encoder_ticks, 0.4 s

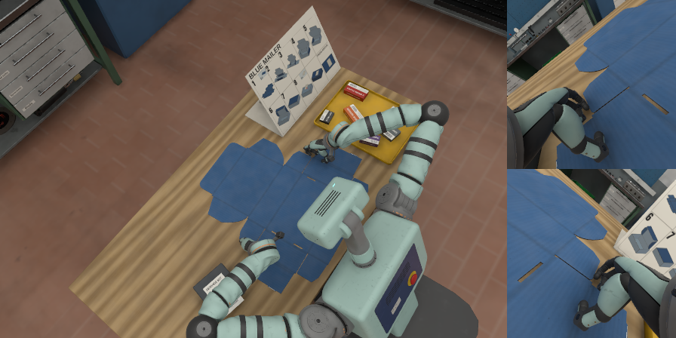R joints 63 115 -44 134 97 -55 74, 483 -309 2, -11 16 -98, 99 -2 -11, 29, tips 13 11 91, 13 68 91, 6 36 62. L joints 116 71 -84 142 93 -93 139, 465 107 2, -10 -17 -98, -99 -10 11, 29, tips 13 -11 90, 13 -68 91, 5 -37 63. Torso joints 69. Base. Camera 76 407 1423, 36 -34 -87, -80 -59 -10
2767,3352,1549,3577,3147,1422,2888,29,13,11,91,13,68,91,6,36,62,3373,2857,1089,3659,3106,988,3630,29,13,-11,90,13,-68,91,5,-37,63,69,0,0,2048

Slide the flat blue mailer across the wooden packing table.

2767,3374,1544,3568,3175,1444,2844,28,13,11,91,13,67,91,6,36,62,3373,2882,1096,3665,3115,998,3604,28,12,-11,91,14,-66,91,5,-37,62,69,0,0,2048
